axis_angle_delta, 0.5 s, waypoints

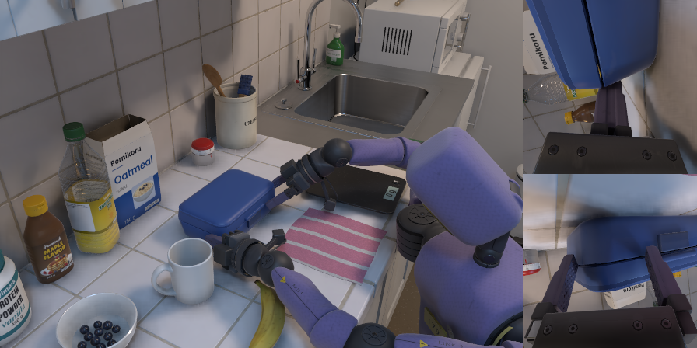R 285 -427 46, 76 -21 -61, 29 95 4, 68. L 446 -311 38, 50 -84 -20, 12 30 -95, 0. Camera 549 426 647, -23 -82 -52, -96 27 0

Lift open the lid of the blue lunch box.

right position: 0.3 0.9 -0.4; rotation: -0.31 0.73 -0.61 7.4
left position: -1.8 -0.6 -0.1; rotation: -0.05 0.09 -0.99 2.7; gripper: 0.0
